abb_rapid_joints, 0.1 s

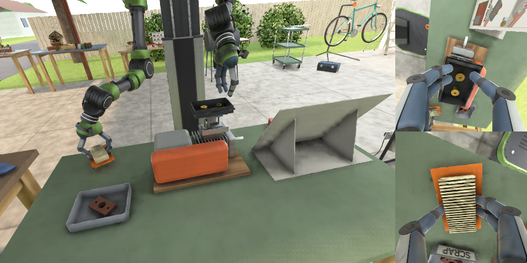R joints 25 6 87 -27 -62 -135, 493 -461 56, 0 0 -100, -44 90 0, 49, tips 0 -35 145, 12 31 146, -12 31 146. L joints -21 19 109 -20 -93 -154, 573 70 291, 0 -1 -100, 98 21 0, 31, tips 0 25 146, 12 -24 147, -12 -24 147. Torso joints 672. Base. Camera 1223 -143 532, -85 13 -52, 18 98 -6
T_ROB_R: MoveAbsJ [24.9,5.7,86.8,-26.9,-62.1,-134.9], vmax, fine, tool0;
T_ROB_R: g_MoveTo 48.7;
T_ROB_R: Set_thumb [0.0,-34.9,144.8];
T_ROB_R: Set_index [11.5,30.9,146.2];
T_ROB_R: Set_middle [-11.5,30.9,146.1];
T_ROB_L: MoveAbsJ [-21.2,19.1,109.4,-20.3,-92.8,-154.3], vmax, fine, tool0;
T_ROB_L: g_MoveTo 31.2;
T_ROB_L: Set_thumb [0.0,24.6,145.8];
T_ROB_L: Set_index [11.5,-23.6,146.6];
T_ROB_L: Set_middle [-11.5,-23.7,146.7];
Set_torso [671.7];
Set_base [0.0,0.0,0.0];

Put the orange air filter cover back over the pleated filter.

T_ROB_R: MoveAbsJ [23.7,5.4,98.3,-24.4,-72.0,-140.9], vmax, fine, tool0;
T_ROB_R: g_MoveTo 33.7;
T_ROB_R: Set_thumb [0.0,-19.1,141.8];
T_ROB_R: Set_index [11.5,17.5,143.2];
T_ROB_R: Set_middle [-11.5,17.5,143.1];
T_ROB_L: MoveAbsJ [-15.9,15.8,115.3,-24.6,-97.5,-150.3], vmax, fine, tool0;
T_ROB_L: Set_index [11.5,-23.6,146.5];
T_ROB_L: Set_middle [-11.5,-23.9,146.7];
Set_base [-0.1,0.1,0.0];
